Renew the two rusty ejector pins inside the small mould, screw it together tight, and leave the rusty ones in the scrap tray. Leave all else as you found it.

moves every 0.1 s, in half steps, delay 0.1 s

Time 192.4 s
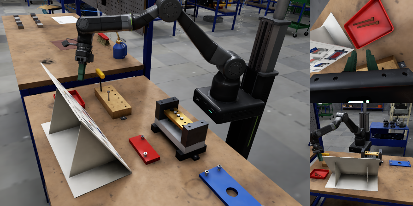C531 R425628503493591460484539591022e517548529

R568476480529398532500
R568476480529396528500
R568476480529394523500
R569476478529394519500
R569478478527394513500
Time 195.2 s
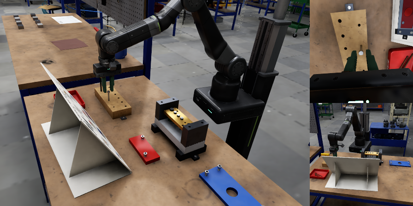C531 R456636494500600500414500449022e535534513

R502502501
hold
R502498501500500500485
hold
hold
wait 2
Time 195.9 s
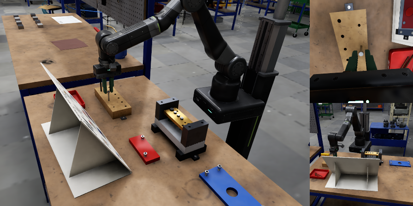C531 R456637494501600500414500449011e535534513

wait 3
R502482501
R503462499
R503434499
R505416498
R514416494
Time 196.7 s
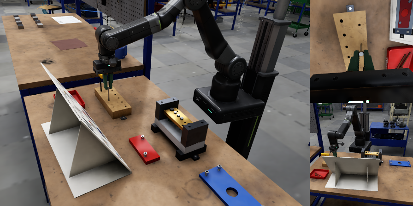C531 R456629494500600500414500449010e538532514

R526426484
R545444467
R563458453
R579468443
R587472438
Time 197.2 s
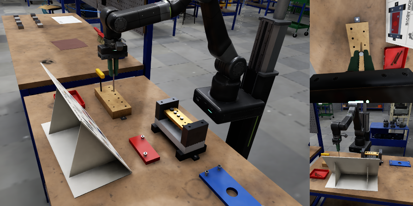C531 R464612488500600500414500449010e548524514

R589474437500500500500
R589474437
R589474437
R589474437
R589474437
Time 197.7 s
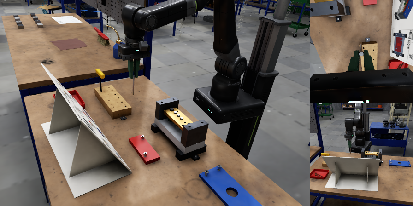C531 R487605471500600500414500449010e565516513

R589474437
R589474437
R589474437
R589474437
R588476439
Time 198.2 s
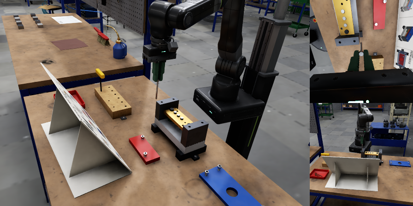C531 R513598452500600500414500449010e580512511

R586480440
R579488443
R564506456
R546528469
R529548483
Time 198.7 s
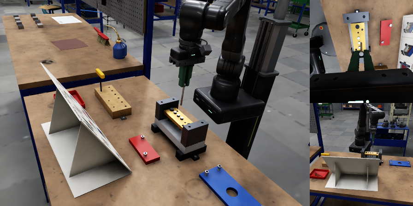C531 R532596438500600500414500449010e585512509

R515558492
R505550498
R502534501
R501516503
hold
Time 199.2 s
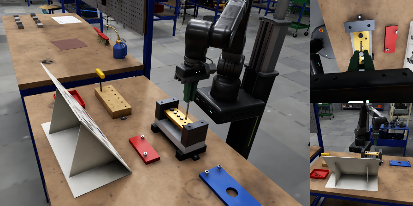C531 R536608435500600500414500449010e585514505

hold
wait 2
R498498504
R497498505
hold
hold
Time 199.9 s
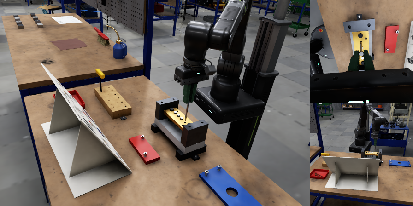C531 R536609435500600500414500449010e585514505

hold
R501506503
R501514503
R501516503
R501512503
R501506503
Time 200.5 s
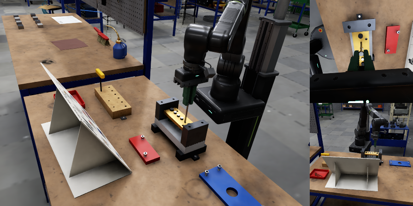C531 R536611435500600500414500449010e584514504

hold
hold
R501516503
R501536503
R501550503
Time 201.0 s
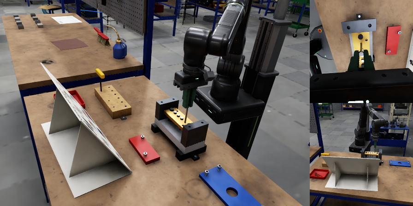C531 R536615435500600500414500449010e584514503

R501552503
R501552503
R501546503
R501536503
R501522503
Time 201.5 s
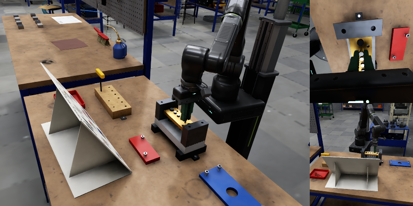C531 R536628435500600500414500449010e582517497

R501510503
hold
hold
R499500502500500500512
hold
hold
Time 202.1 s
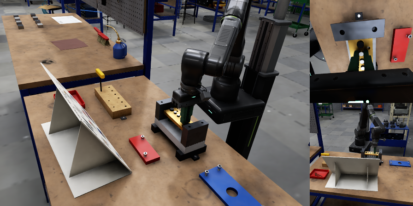C531 R536630435500600500414500449011e581518496

hold
R501488503
R501468503
R493456501500500500540
R479458497500500500540
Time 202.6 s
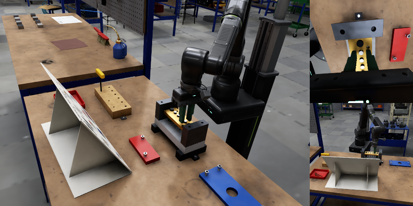C531 R536627435500600500414500449033e582517498

R458474490500500500532
R437496482
R414516475
R396526471
R394536470
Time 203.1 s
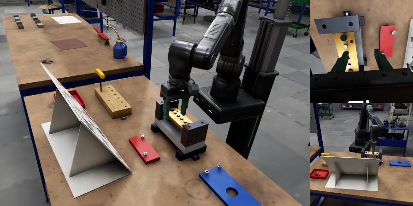C531 R523624431500600500414500449062e575521493

R406548474
R429560481
R456572489
R478570496
R493554501
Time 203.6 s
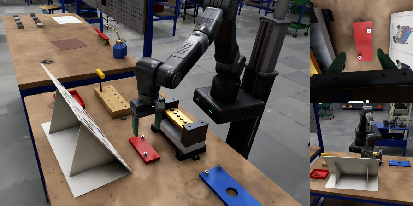C531 R501638424501600501414501449076e559536481

R499530502
hold
hold
R501498503
hold
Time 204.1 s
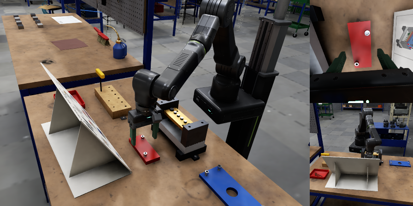C531 R499646424500600500414500449076e557539479

R501506503
R501520503
R501532503
R502538501
R501536503
R501528503
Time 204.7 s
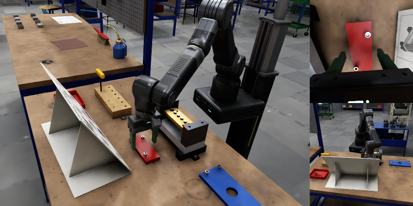C531 R499652424500600500414500449076e556542477

R501514503
hold
R501500503
R501498503500498500470
hold
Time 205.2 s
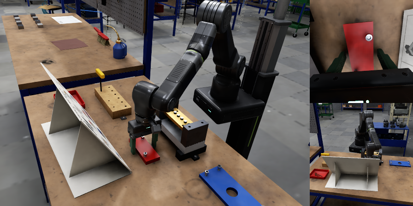C531 R499657424500600500414500449076e555544475

hold
hold
hold
hold
hold
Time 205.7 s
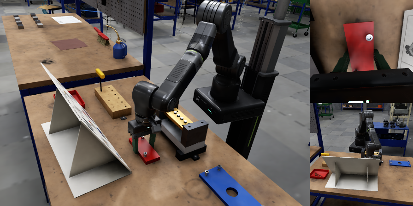C531 R499657424500600500414500448056e555544475

hold
R501484503
R501466503
R500436500
R501412503
R504392504
R510386507
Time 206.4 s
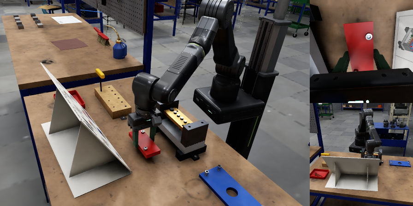C531 R499646424500600501414501448056e557539479

R522390513
R536402522
R554418531
R570432539
R582450547
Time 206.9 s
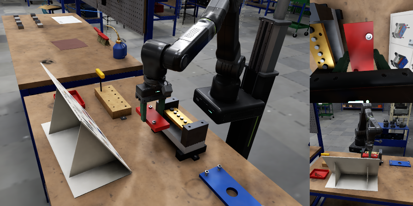C531 R507621428500600500414500448056e567526490

R584464551
R582476547
R571486542
R552510530
R530530520
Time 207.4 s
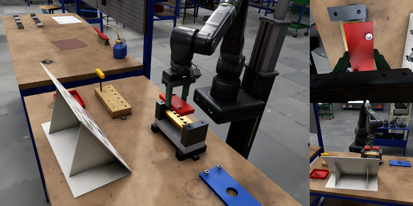C531 R528614440500600500414500448056e581515504

R515538510
R504536504
R501530503
R500524504
R502510505
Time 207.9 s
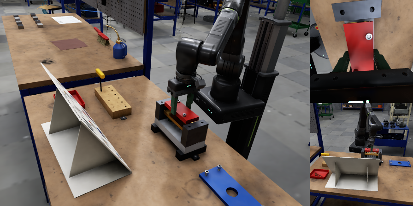C531 R532624442500600500414500448056e581515502

hold
hold
hold
R500500500
R502506501
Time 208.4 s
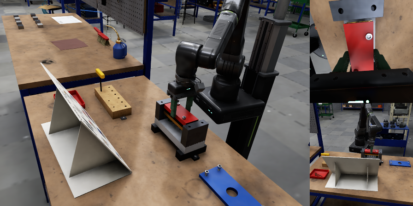C531 R532627442500600500414500448056e580516501

R501510503500502500500
R501508503
hold
hold
R503500504500500500520
hold
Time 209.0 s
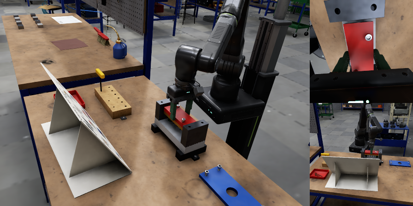C531 R532630442500600500414500449056e580517500

hold
hold
R501500503
hold
R501496503
R501484503498498499500
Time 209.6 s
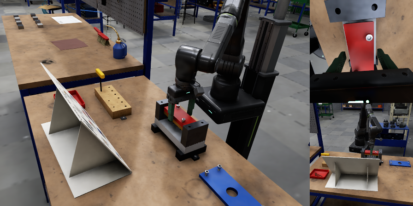C531 R532630442500600501414500449076e580517499

R501472503497490501500
R501466503499456502500
R500466504500418500460
R497470510500400500460
R497476519500396500460
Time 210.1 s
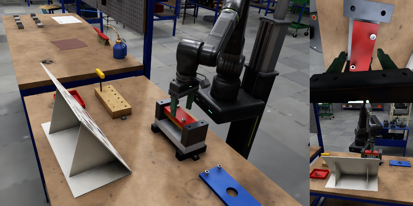C531 R532624442500600500434500425076e581515503

R497486528500396500460
R496494531500396500480
R495498533500396500500
R497498534500398500500
R496496531500406500500
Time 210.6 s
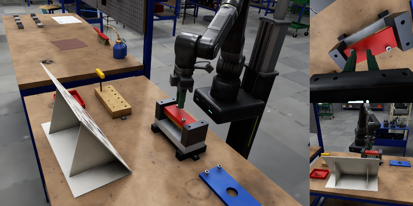C531 R531621449500600500523500403024e582513508

R497496528500420500500
R498498517500450500500
hold
hold
hold
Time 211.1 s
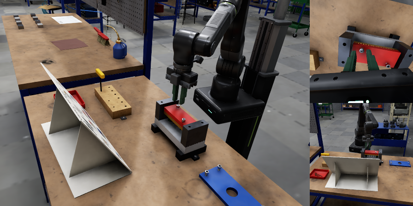C531 R530620454500600500573500431024e583512511

R501512503
R501524503
R501526503
R502520501
R502512501
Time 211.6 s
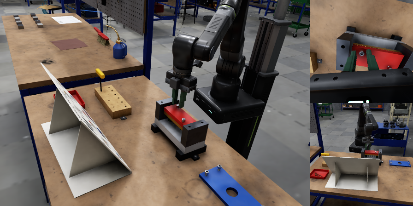C531 R530625454500600500572500431024e582513509

hold
R501498503
R501498503499500502484
R501498503
R501498503500500500500
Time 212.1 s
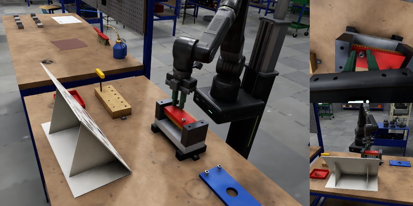C531 R530626454500600500572500431024e582513508

hold
hold
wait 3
R499498502500550500500
R499498502500600500500
R499498502500620500500
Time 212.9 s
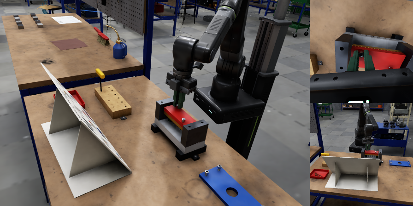C531 R530626454500600500562500422012e582513508

R501498503500622500500
R501498503500622500500
R499498502499622502500
R499498502500622500500
R499498502500622500500
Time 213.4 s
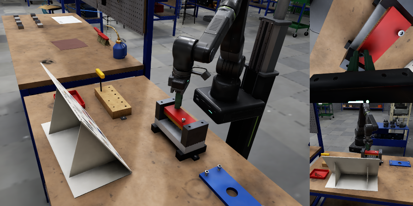C531 R530626454500600500457500410012e581513508

R501498503500622500500
R501498503499622502500
R501496503500622500500
R501496503500622500500
R501496503500622500500
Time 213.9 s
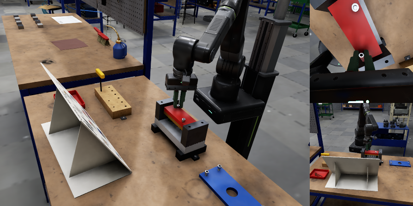C531 R530626454500600500400500499012e582513508

R501496503500622500500
R501496503500622500500
R501496503500622500500
R501496503500622500500
R501496503500622500500
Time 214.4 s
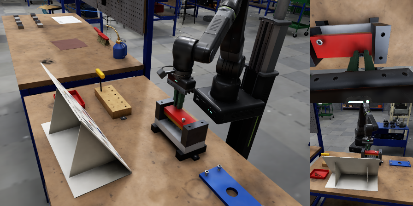C531 R530626454500600500456500590012e582513508

R501496503500622500500
R501496503500622500500
R501496503499622502500
R501494503499624502500
R501494503500624500500
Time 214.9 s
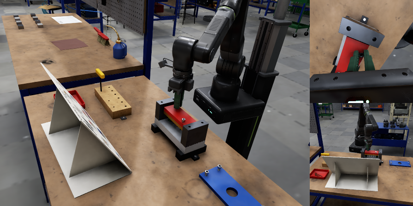C531 R530626454500600500570500571012e582513508

R501494503500622500500
R501494503500622500500
R501494503499614502500
R501494503499572502500
hold
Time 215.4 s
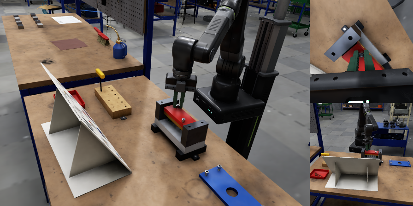C531 R530626454500600500596500473012e582513508

R501494503500504500500
hold
R501494503500500500510
R501494503500500500507
hold
hold
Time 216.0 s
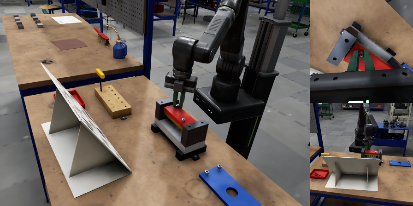C531 R530626454500600500595500469012e581513508

hold
hold
R501500503500492500500
R501500503500450500500
R501500503500406500500
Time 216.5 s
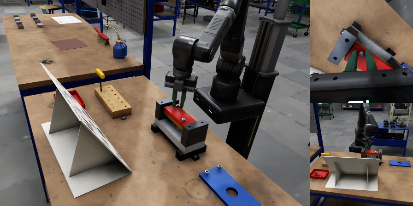C531 R530625454500600500596500471019e582513509

R502500501498382499500
R502498501498378499500
R499498502500378500500
R499498502500378500500
R501500503500378500500
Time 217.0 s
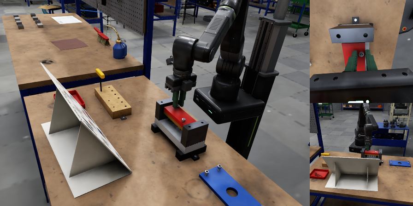C531 R530625454500600500576500565019e582513509

R501500503500378500500
R501500503500378500500
R501498503500378500500
R501498503500378500500
R501498503500378500500
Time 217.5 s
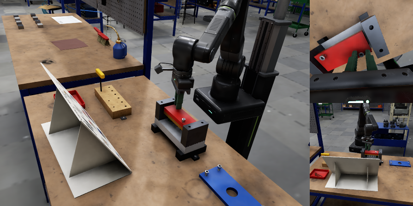C531 R530626454500600500475500597019e582513509

R502500501500378500500
R501500503500378500500
R501500503500378500500
R499498502500378500500
R499498502500378500500
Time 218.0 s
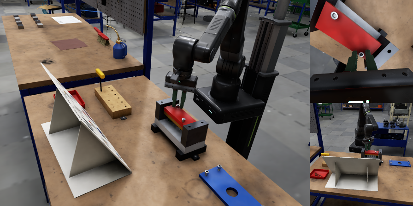C531 R530626454500600500400500508019e582513508

R501500503500378500500
R501500503500378500500
R502498501500378500500
R502498501500378500500
R501500503500376500500
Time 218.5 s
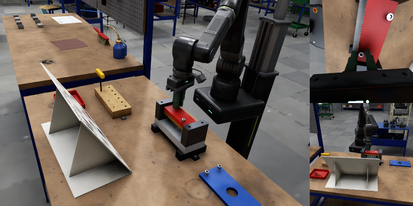C531 R530626454500600500440500420019e581513508

R501500503500376500500
R499498502498378499500
R499498502498378499500
R501498503500386500489
R502500501499428502500
